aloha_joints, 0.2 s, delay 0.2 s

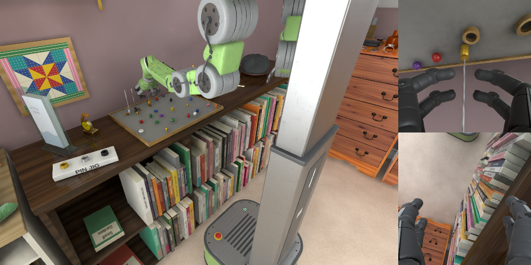R joints 62 -29 79 61 123 143 37, 252 -525 85, 0 0 -100, 91 41 0, 126, tips 18 -74 147, 18 74 147, -18 74 147, -18 -74 147. L joints -7 11 48 37 25 -68 -81, 731 96 66, 59 -16 -79, 26 97 0, 26, tips 18 21 131, 18 -21 131, -18 -21 131, -18 21 131. Torso joints 776. Base. Camera -303 665 549, 61 -57 -55, -69 -72 -3
[-0.122, 0.199, 0.830, 0.647, 0.430, -1.195, -1.407, 0.21, 0.018, 0.021, 0.131, 0.018, -0.021, 0.131, -0.018, -0.021, 0.131, -0.018, 0.021, 0.131, 1.091, -0.511, 1.380, 1.067, 2.155, 2.502, 0.638, 1.00, 0.018, -0.074, 0.147, 0.018, 0.074, 0.147, -0.018, 0.074, 0.147, -0.018, -0.074, 0.147, 0.776, 0.000, 0.000, 0.000]

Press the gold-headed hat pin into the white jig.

[-0.123, 0.204, 0.802, 0.640, 0.418, -1.157, -1.421, 0.21, 0.018, 0.021, 0.131, 0.018, -0.021, 0.131, -0.018, -0.021, 0.131, -0.018, 0.021, 0.131, 1.089, -0.511, 1.380, 1.066, 2.154, 2.502, 0.639, 1.00, 0.018, -0.074, 0.147, 0.018, 0.074, 0.147, -0.018, 0.074, 0.147, -0.018, -0.074, 0.147, 0.776, 0.000, 0.000, 0.000]
